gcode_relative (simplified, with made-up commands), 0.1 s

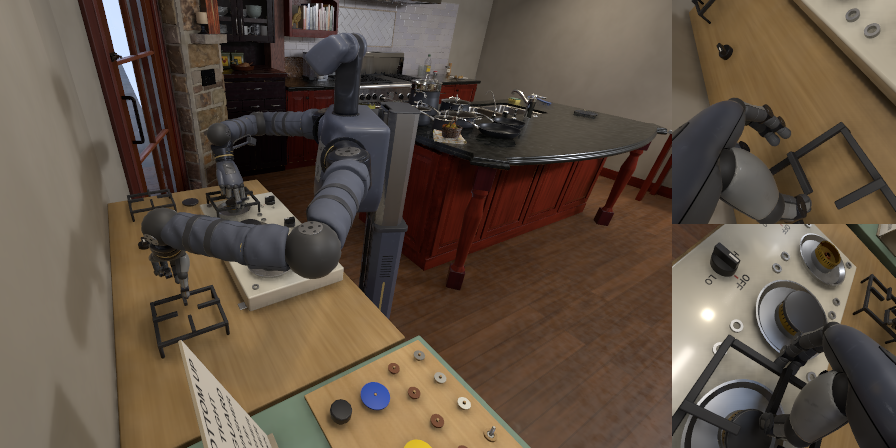R 392 -69 110, 6 -13 -99, -39 91 -15, 47, tips 15 14 125, 24 76 126, 7 76 125, -10 42 56, -22 42 51. L 474 326 82, -6 13 -99, -37 92 15, 62, tips 15 -9 125, 24 -85 125, 7 -85 125, -10 -40 66, -21 -39 59. Base. Camera 224 1011 645, -14 -85 -50, -99 13 5

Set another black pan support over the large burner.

T1 G91 G1 X0.0 Y0.0 Z0.0 A0.0 B0.0 C0.0 S32.0
T2 G91 G1 X0.3 Y1.1 Z-0.2 A0.1 B0.0 C0.1 S61.8
